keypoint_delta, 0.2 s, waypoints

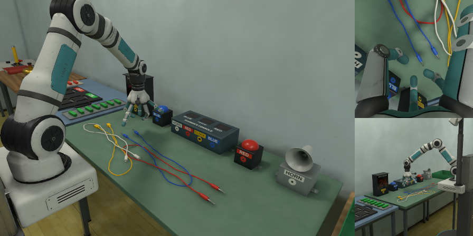R -179 479 1061, 0 100 0, -68 0 73, 44, tips 0 -30 132, 113 -37 129, 18 24 133, -18 24 133, -113 -37 129. Base. Camera 582, 1 41 91, 100 -2 0

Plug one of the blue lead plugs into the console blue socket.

R500521499504501498498500504i500500500m500500500r500500500l500500500 B500500500
